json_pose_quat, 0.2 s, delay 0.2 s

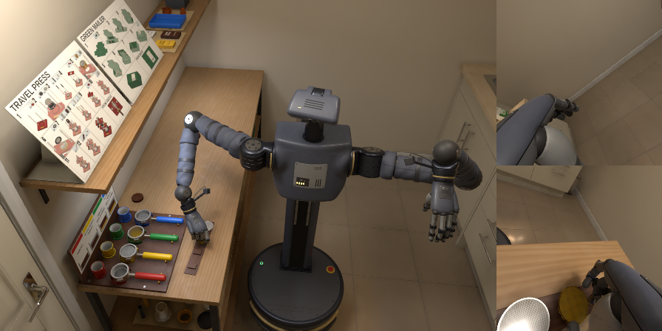R 190 -440 21, 0 0 -100, 77 64 0, 34, tips 15 13 109, 15 80 110, 6 44 74, -10 40 66, -22 39 59. L 420 351 484, 0 0 -100, -100 0 0, 96, tips 15 12 123, 21 -106 124, 4 -106 125, -13 -107 122, -28 -104 102. Base. Camera 1293 -94 1440, -74 -9 -66, -12 99 -1
{"right": {"position": [0.190, -0.440, 0.021], "rotation": [0.001, -0.427, -0.904, 0.002], "gripper": 0.034, "thumb": [0.015, 0.013, 0.109], "index": [0.015, 0.080, 0.110], "middle": [0.006, 0.044, 0.074], "ring": [-0.010, 0.040, 0.066], "little": [-0.022, 0.039, 0.059]}, "left": {"position": [0.420, 0.351, 0.484], "rotation": [0.000, 0.707, -0.707, 0.000], "gripper": 0.096, "thumb": [0.015, 0.012, 0.123], "index": [0.021, -0.106, 0.124], "middle": [0.004, -0.106, 0.125], "ring": [-0.013, -0.107, 0.122], "little": [-0.028, -0.104, 0.102]}, "base": [0.000, 0.000, 0.000]}

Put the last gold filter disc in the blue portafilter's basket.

{"right": {"position": [0.190, -0.439, 0.011], "thumb": [0.015, 0.013, 0.110], "little": [-0.021, 0.040, 0.060]}}
